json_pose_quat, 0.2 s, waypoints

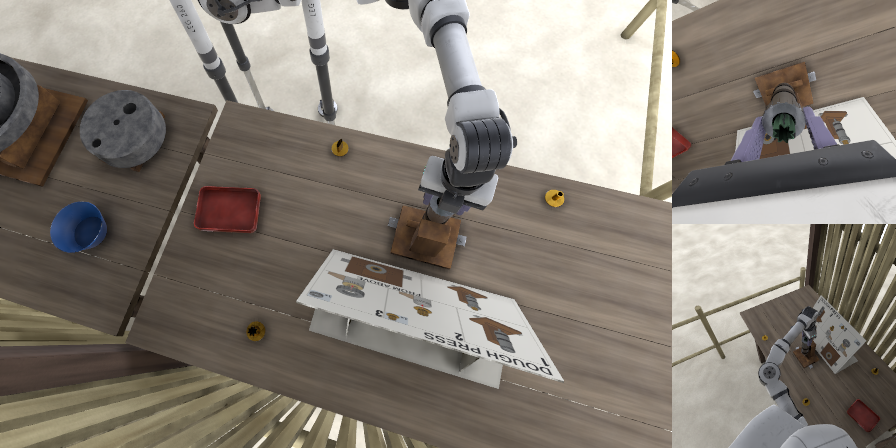R 716 364 206, 0 0 -100, 45 90 0, 53. Base. Camera 939 178 901, -29 -3 -96, 11 99 -6
{"arm": {"position": [0.716, 0.364, 0.206], "rotation": [0.001, 0.229, 0.973, -0.001], "gripper": 0.053}, "base": [0.000, 0.000, 0.000]}

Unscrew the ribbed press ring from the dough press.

{"arm": {"position": [0.715, 0.364, 0.206], "rotation": [-0.001, -0.014, 1.000, -0.004], "gripper": 0.043}}
